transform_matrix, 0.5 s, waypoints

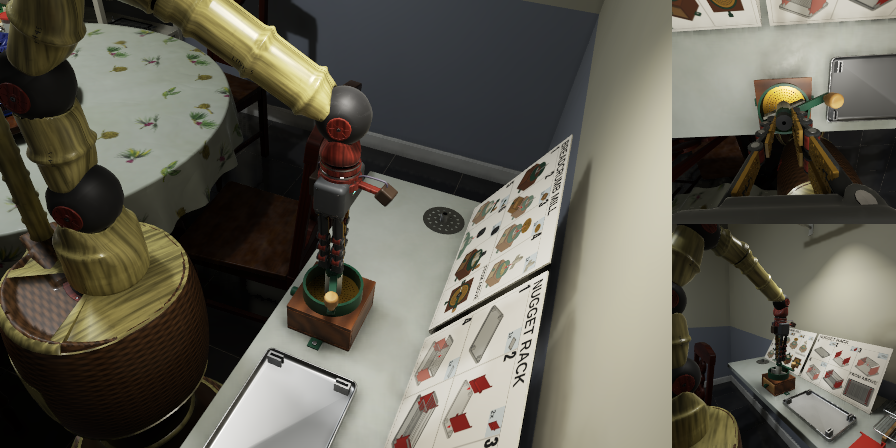R 301 -377 1034, 0 0 -100, -93 -36 0, 26. Base. Camera -180 -825 1682, 55 51 -66, 71 -70 5
matrix: 0.363 -0.932 0.004 0.301 -0.932 -0.363 -0.002 -0.377 0.003 -0.003 -1.000 1.034; gripper: 0.026
base: 0.000 0.000 0.000

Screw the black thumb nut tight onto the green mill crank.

matrix: 0.072 -0.997 0.002 0.301 -0.997 -0.072 -0.002 -0.377 0.002 -0.002 -1.000 1.029; gripper: 0.015
